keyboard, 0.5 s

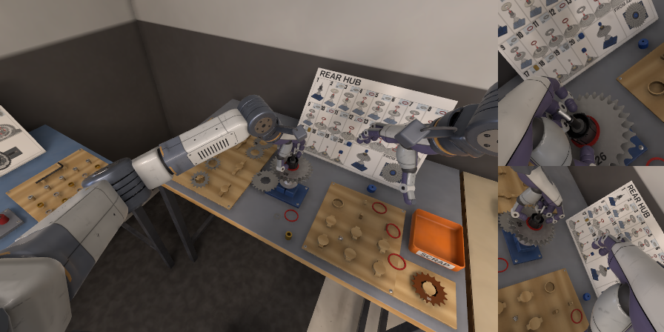R 268 339 321, 0 100 0, -15 0 99, 96, tips 15 -36 107, 21 130 106, 4 130 108, -12 131 104, -30 124 84. L 126 473 475, 15 98 -15, -68 -1 -74, 30, tips 16 -16 108, 16 -78 108, 6 -44 67, -10 -42 60, -22 -41 54. Base. Head 13 45. Camera 596, 0 71 70, 100 0 0

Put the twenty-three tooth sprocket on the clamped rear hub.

L> d1 r44 x13 thumb 1 -12 -3 index 2 11 -3 middle -1 0 3 ring -1 0 3 little 1 1 4
